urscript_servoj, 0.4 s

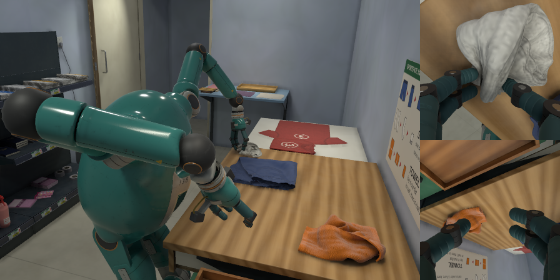R joints 50 123 -40 117 148 -55 -151, 388 -337 1063, 24 53 -81, -90 43 1, 46, tips 0 -32 146, 12 31 147, -12 31 146. L joints 47 134 -88 114 -38 34 -77, 216 574 890, 17 -13 -98, 77 -61 22, 28, tips 0 23 145, 12 -22 147, -12 -22 147. Torso joints 458. Base. Camera 512 -995 1476, -26 91 -33, 96 29 3
servoj([0.8646, 2.1438, -0.6948, 2.0411, 2.5796, -0.9544, -2.6316]) # right
rq_move(163) # right
set_thumb([0.000, -0.032, 0.146]) # right
set_index([0.012, 0.031, 0.147]) # right
set_middle([-0.012, 0.031, 0.146]) # right
servoj([0.8227, 2.3392, -1.5290, 1.9814, -0.6573, 0.6017, -1.3465]) # left
rq_move(199) # left
set_thumb([0.000, 0.023, 0.145]) # left
set_index([0.012, -0.022, 0.147]) # left
set_middle([-0.012, -0.022, 0.147]) # left
set_torso([0.458])
set_base([0.000, 0.000, 0.0000])

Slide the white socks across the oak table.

rq_move(162) # right
set_middle([-0.012, 0.030, 0.146]) # right
servoj([0.8144, 2.3374, -1.5101, 1.9858, -0.6647, 0.6023, -1.3280]) # left
rq_move(229) # left
set_thumb([0.000, 0.015, 0.146]) # left
set_index([0.012, -0.014, 0.147]) # left
set_middle([-0.012, -0.014, 0.147]) # left
set_base([0.000, 0.000, 0.0001])
